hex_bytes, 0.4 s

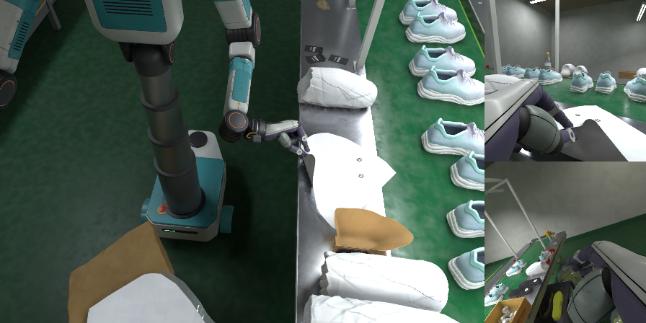R -422 430 310, 85 46 -27, -28 -4 -96, 93, tips 15 -10 122, 21 103 119, 4 105 123, -13 105 119, -28 101 98. L 182 843 675, 65 65 -39, -71 36 -61, 0, tips 15 -40 124, 17 -52 120, 7 -33 71, -8 -29 64, -17 -31 57. Camera 919, 0 80 60, 100 0 0

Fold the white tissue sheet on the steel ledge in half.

8008008008008008000008008008008008008008008008008008008008008008008486CD81C8347894DFFE7800800800800800800800800800800800800800800800
